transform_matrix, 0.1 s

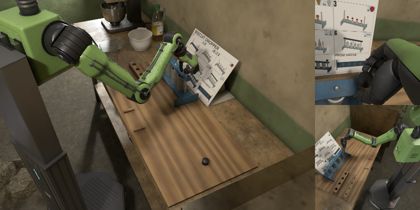R 599 -317 226, 14 24 -96, 50 -85 -14, 36, tips 14 22 124, 24 73 125, 7 72 125, -10 40 59. Base. Camera -378 -855 969, 60 45 -66, 60 -80 0
matrix: 0.852 0.505 0.139 0.599 0.466 -0.852 0.240 -0.317 0.239 -0.140 -0.961 0.226; gripper: 0.036; thumb: 0.014 0.022 0.124; index: 0.024 0.073 0.125; middle: 0.007 0.072 0.125; ring: -0.010 0.040 0.059
base: 0.000 0.000 0.000

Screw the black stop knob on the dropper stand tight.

matrix: 0.586 0.809 -0.044 0.600 0.810 -0.583 0.056 -0.315 0.020 -0.069 -0.997 0.226; gripper: 0.038; thumb: 0.015 0.020 0.124; index: 0.024 0.074 0.126; middle: 0.007 0.073 0.125; ring: -0.010 0.040 0.064
